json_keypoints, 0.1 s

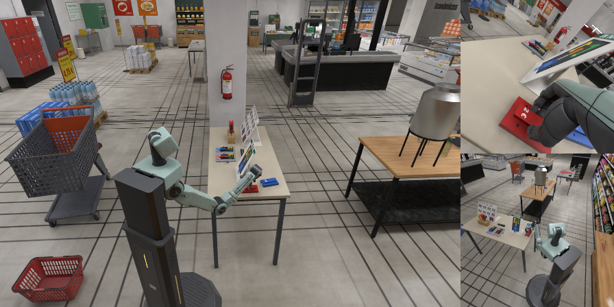R 699 -193 897, 0 0 -100, 86 52 0, 27, tips 19 32 148, 31 78 150, 8 78 149, -13 50 69. Base. Camera -734 -802 2133, 75 41 -52, 47 -88 0
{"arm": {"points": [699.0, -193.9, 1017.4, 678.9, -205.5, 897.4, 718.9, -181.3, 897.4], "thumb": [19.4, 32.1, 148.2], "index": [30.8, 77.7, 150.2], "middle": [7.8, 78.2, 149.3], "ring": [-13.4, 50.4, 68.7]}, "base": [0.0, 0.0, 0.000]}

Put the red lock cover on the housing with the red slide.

{"arm": {"points": [698.5, -194.2, 1023.3, 684.9, -202.0, 903.3, 712.2, -185.5, 903.3], "thumb": [20.5, 48.5, 143.7], "index": [29.6, 68.3, 147.7], "middle": [8.1, 70.7, 147.3], "ring": [-13.4, 51.3, 67.0]}}
